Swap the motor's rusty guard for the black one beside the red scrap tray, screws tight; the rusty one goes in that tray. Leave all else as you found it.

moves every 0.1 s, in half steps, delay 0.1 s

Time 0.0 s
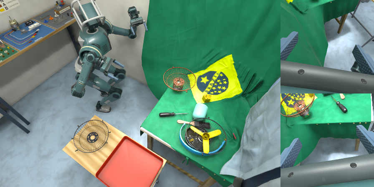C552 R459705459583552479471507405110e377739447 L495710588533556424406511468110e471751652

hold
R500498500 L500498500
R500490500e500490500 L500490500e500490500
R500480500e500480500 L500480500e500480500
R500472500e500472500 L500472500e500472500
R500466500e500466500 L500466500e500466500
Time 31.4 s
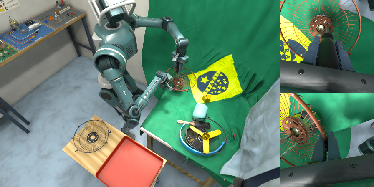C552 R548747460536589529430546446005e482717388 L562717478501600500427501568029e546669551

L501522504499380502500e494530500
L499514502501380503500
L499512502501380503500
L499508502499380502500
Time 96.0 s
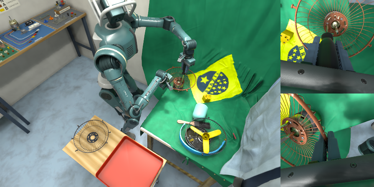C552 R549746460536589529430546445005e482717388 L574717472500600500442500582029e547664543

L499506502499380502500
L501506503499380502500
L499506502501380503500
L499506502502380501500
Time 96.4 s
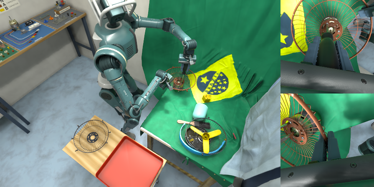C552 R549746460536589529430546445005e482716388 L574717472500600500400500506029e547667542

L499506502502382501500
L499506502501380503500
L499506502501380503500
L499506502502380501500
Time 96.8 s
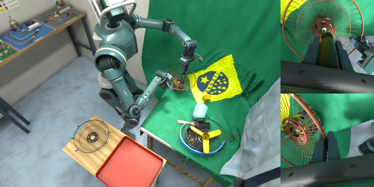C552 R549746460536589529430546445005e482716388 L574717472500600500433500426029e547669542

L499506502502380501500
L499506502499380502500
L499506502499380502500
L497506501501382503500
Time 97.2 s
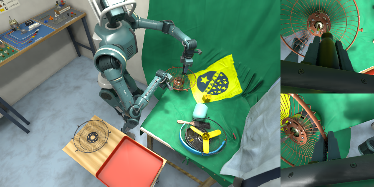C552 R549746460536589529430546445005e482716388 L574717472500600499517499401029e546671542

L498506499502382501500
L497506501500382500500
L499504502499392502500
L500502500499410502500e496520494
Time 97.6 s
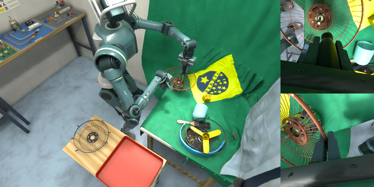C552 R549746460536589529430546445005e482716388 L573717472501600499586499449029e545674541

L500502500500448500500
L500502500500482500500
hold
hold
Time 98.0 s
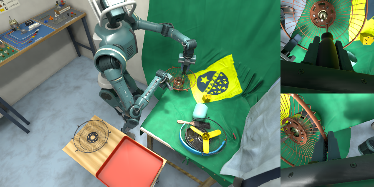C552 R549746460536589529431546445005e482717388 L574717472500600499598500480029e545676541

L500496500500536500500
L500490500501576498500
L500490500501600498500
L498496499500610500500
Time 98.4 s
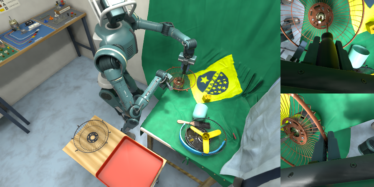C552 R549746460536589529431546445005e482717388 L574716472500600500584500445029e545675541

L500498500500616500500
L500498500498618499500
L500500500498618499500
L500498500499618497500
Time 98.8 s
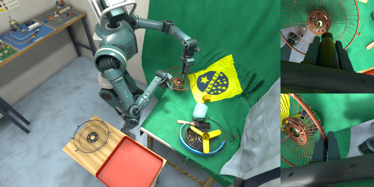C552 R549746460536589529431546445005e482717388 L574716472499600500511500401029e546671541

L500498500499618497500
L500500500500618500500
L500500500500620500500
L498498499499618497500
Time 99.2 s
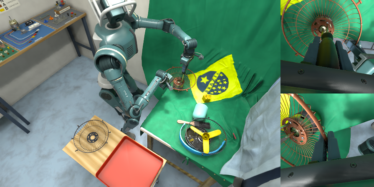C552 R549746460536589529431546445005e482717388 L574716472499600500429500430029e547668542

L498498499499616497500
L500500500500618500500
L500500500500618500500
L498500499501618498500
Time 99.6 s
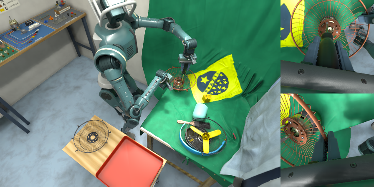C552 R549746460536589529431546445005e482717388 L574716472500600500401500511029e547666542

L498498499501618498500
L500498500500618500500
L500500500500618500500
L499500502498618499500
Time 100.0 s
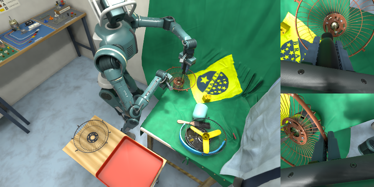C552 R549746460536589529431546445005e482717388 L574716472500600500447500585029e547664542

L499498502498618499500
L500500500500618500500
L500502500501614498500
L500504500501594498500
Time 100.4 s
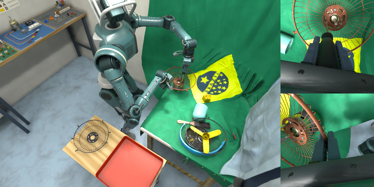C552 R549746460536589529431546445005e482717388 L573716472500600500532500595029e547663543

L500508500500516500500
L500510500500436500500
L500506500500398500500
L500506500500386500500
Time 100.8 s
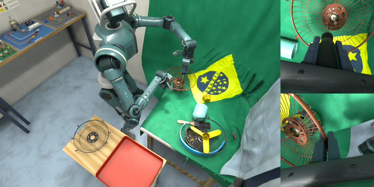C552 R549746460536589529431546445005e482717388 L573717472500600500527500596029e547663543

L500506500502380501500
L500506500502380501500e497518497
L499506502500380500500
L501506503500380500500
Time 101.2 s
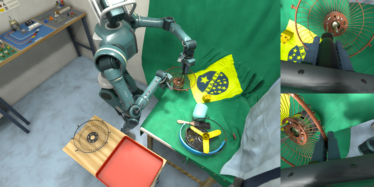C552 R549746460536589529430546445005e482716388 L573717472500600500443500582029e547665542

L501506503499380502500
L502506501501380503500
L499506502502380501500
L499506502502380501500
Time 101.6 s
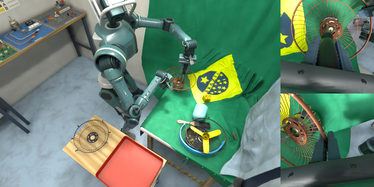C552 R549746460536589529431546445005e482716388 L574717472500600500400500506029e547667542

L499506502500380500500
L499506502499380502500
L499506502501380503500
L499506502501380503500
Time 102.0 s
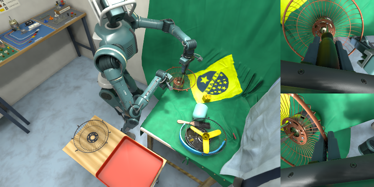C552 R549746460536589529430546445005e482716388 L574717472500600500433500426029e546669542

L499506502502380501500
L499506502500380500500
L499506502499380502500
L499506502499380502500
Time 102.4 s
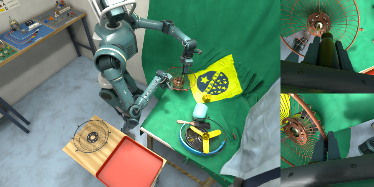C552 R549746460536589529430546445005e482716388 L574717472500600500516500401029e546671542

L500506500501382503500e495522496
L498506499501382503500
L498504499500394500500
L497502501500410500500
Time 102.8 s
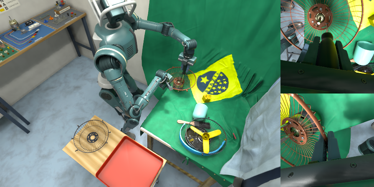C552 R549746460536589529431546445005e482717388 L574717472500600500586500449029e545675541

L500502500500446500500
L500502500500482500500
hold
hold
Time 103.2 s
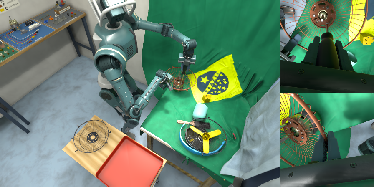C552 R549746460536589529431546445005e482717388 L573717472500600500598500480029e545676540

L500496500500536500500
L500490500500576500500
L500490500500600500500
L502494501498612499500
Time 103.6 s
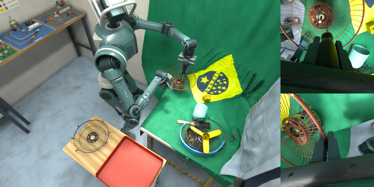C552 R549746460536589529431546445005e482717388 L574716472500600500584500445029e545675541

L500498500498616499500
L500498500501616498500
L500500500501618498500
L500500500498618499500
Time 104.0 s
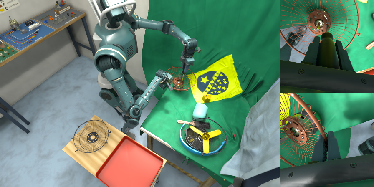C552 R549746460536589529431546445005e482717388 L574715472500600500511500401029e546671541

L500498500498618499500
L500498500499618497500
L498498499501618498500
L500500500501620498500
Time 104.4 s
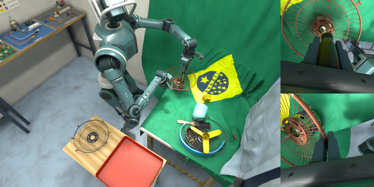C552 R549746460536589529431546445005e482717388 L574715472500600500429500429029e547668542

L501500498500618500500
L500500500500618500500
L498498499498618499500
L497498501498618499500
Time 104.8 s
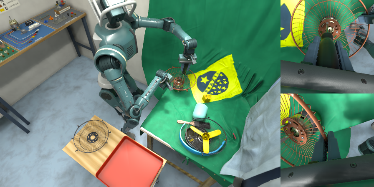C552 R549746460536589529431546445005e482717388 L574715472500600500401500512029e547666542

L498500499500618500500
L500500500501618498500
L500498500501618498500
L499498502500618500500
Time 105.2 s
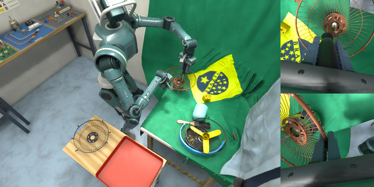C552 R549746460536589529431546445005e482717388 L574715472500600500447500585029e547664542

L500500500500618500500
L500500500498616499500
L500502500498612499500
L499504502501594498500
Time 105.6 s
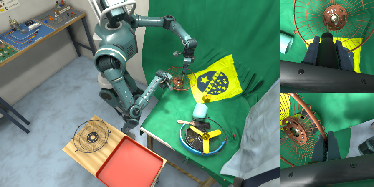C552 R549746460536589529431546445005e482717388 L574716472500600500532500595029e547663543

L500508500501518498500
L500510500500438500500
L500508500499396502500
L500506500502384501500e497518497
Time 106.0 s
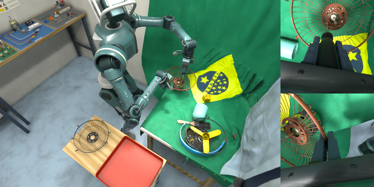C552 R549746460536589529431546445005e482717388 L573717472500600500528500596029e547663543

L500506500502380501500
L500506500500380500500
L500506500500380500500
L500506500502382501500
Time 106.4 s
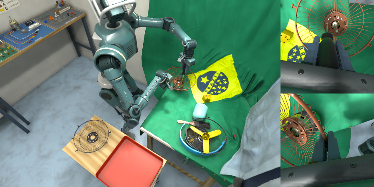C552 R549746460536589529430546445005e482716388 L573717472500600500442500582029e547666542

L501506503499380502500
L501506503499380502500
L499506502502380501500
L500506500502380501500
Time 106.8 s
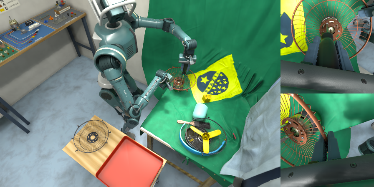C552 R549746460536589529430546445005e482716388 L574717472500600500400500506029e547667542

L499506502502380501500
L499506502499380502500
L499506502499382502500
L499506502501382503500
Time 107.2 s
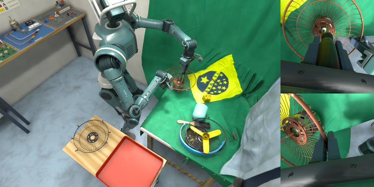C552 R549746460536589529431546445005e482716388 L574717472500600500433500426029e546669542

L499506502502380501500
L499506502502380501500
L499506502501382503500
L499506502499380502500e497522497
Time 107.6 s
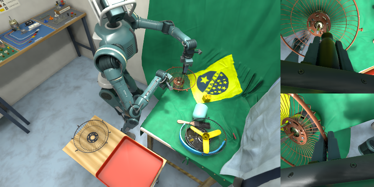C552 R549746460536589529431546445005e482716388 L574717472500600500516500401029e546672541

L497506501500380500500
L498506499502384501500
L500504500501394503500
L500502500499410502500
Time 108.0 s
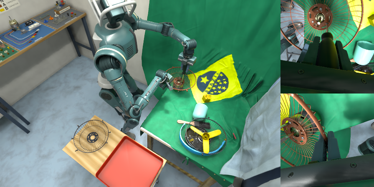C552 R549746460536589529431546445005e482717388 L574717472500600500586500449029e545675541

L499502502500446500500
hold
L500502500
hold
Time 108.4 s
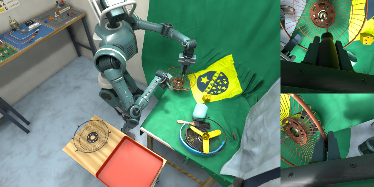C552 R549746460536589529431546445005e482717388 L574717472500600499598500480029e545677540

L500500500500506500500
L500496500500536500500
L500490500500572500500
L500490500500598500500
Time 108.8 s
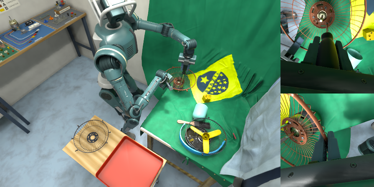C552 R549746460536589529431546445005e482717388 L574716472500600500592500461029e545676540

L500494500499612497500
L500498500499616497500
L500498500501618498500
L500500500500618500500
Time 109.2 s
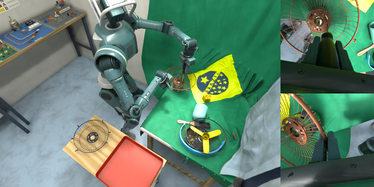C552 R549746460536589529431546445005e482717388 L574715472500600500533500406029e546672541

L500500500498618499500
L500498500498618499500
L498500499501618498500
L499500497501618498500
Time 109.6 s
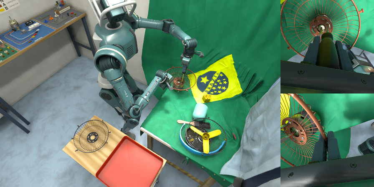C552 R549746460536589529431546445005e482717388 L574715472500600500447500415029e547669542

L500498500500618500500
L500498500500618500500
L500500500498618499500
L498500499498618499500
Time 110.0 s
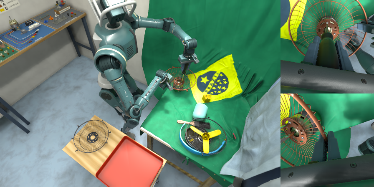C552 R549746460536589529431546445005e482717388 L574715472500600500401500489029e547667542

L499498502501618498500
L500498500501620498500
L498500499500620500500
L500500500500618500500
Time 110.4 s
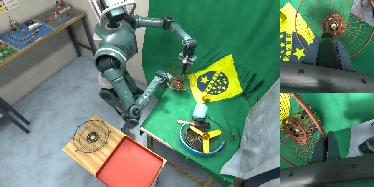C552 R549746460536589529431546445005e482717388 L574715472500600500429500571029e547665542

L500498500500618500500
L500498500500618500500
L497500501498618499500
L499502502498614499500
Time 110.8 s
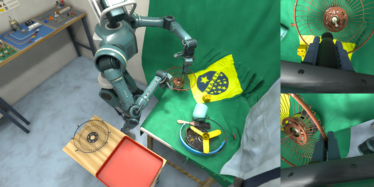C552 R549746460536589529431546445005e482717388 L573715472500600500511500599029e547663542

L500504500501594498500
L500508500501516498500
L500510500500436500500
L500508500499396502500e498516499
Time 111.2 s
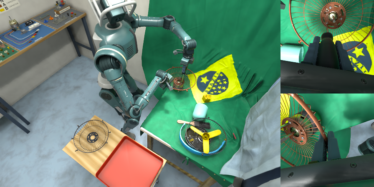C552 R549746460536589529431546445005e482717388 L573717472501600500546500589029e547663543

L500506500502384501500e498520493
L500506500502380501500
L500506500499380502500
L499506502500382500500
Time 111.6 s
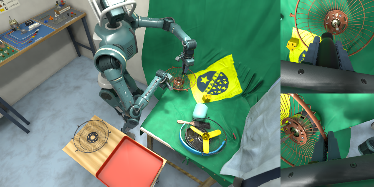C552 R549746460536589529431546445005e482716388 L573717472500600500462500592029e547666542

L500506500500382500500
L502506501501380503500
L502506501501380503500
L499506502500380500500
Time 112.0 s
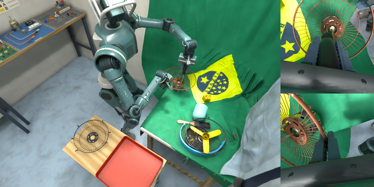C552 R549746460536589529431546445005e482717388 L574717472500600500404500528029e547667542

L499506502500380500500
L499506502499380502500
L499506502501380503500
L499506502501380503500
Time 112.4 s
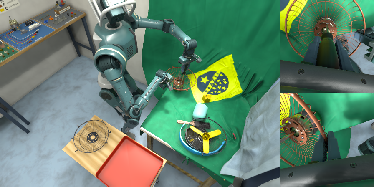C552 R549746460536589529431546445005e482717388 L574717472500600500418500443029e547669542

L499506502502380501500
L499506502502380501500
L499506502501380503500e495524496
L499506502499380502500
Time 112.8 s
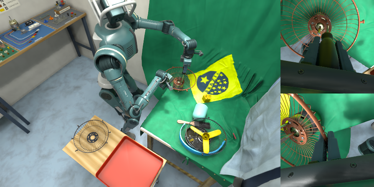C552 R549746460536589529431546445005e482717388 L574717472500600500494500400029e546671541

L497506501500380500500
L500506500501380503500
L500506500501384503500
L500504500500394500500
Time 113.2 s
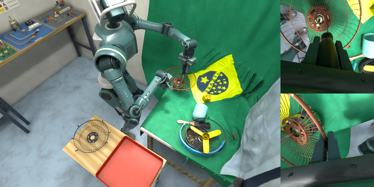C552 R549746460536589529431546445005e482717388 L574717472500600500574500433029e545675541

L497502501500410500500
L500502500500446500500
L500502500
hold
